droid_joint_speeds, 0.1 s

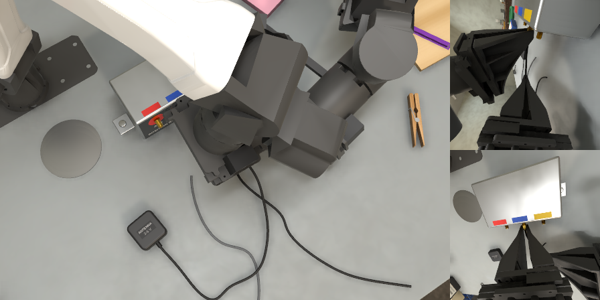R joints 36 15 108 71 89 37, 233 -139 49, -21 -13 -97, 1 99 -13, 7. L joints 43 29 135 -54 54 75, 297 -103 46, 16 -95 -27, 2 27 -96, 0. Camera 459 -215 647, -26 14 -96, 54 84 -2

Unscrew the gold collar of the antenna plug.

[-0.51, -0.40, 0.51, -0.52, -0.82, -0.68, 0.95, 0.00, 0.00, 0.00, 0.00, 0.00, 0.00, 1.00]
